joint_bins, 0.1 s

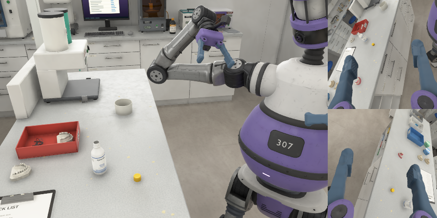R joints 62 72 12 139 -61 90 15, 275 -249 413, 63 58 -51, 76 -61 24, 100. L joints 66 34 -27 108 -60 84 -46, 400 90 366, -18 -90 -40, -89 32 -32, 100. Torso joints 264. Camera 1070 108 687, -72 -51 -47, -58 81 0

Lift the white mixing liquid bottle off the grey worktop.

107 119 143 132 110 139 133 255 128 128 128 128 128 128 128 255 128
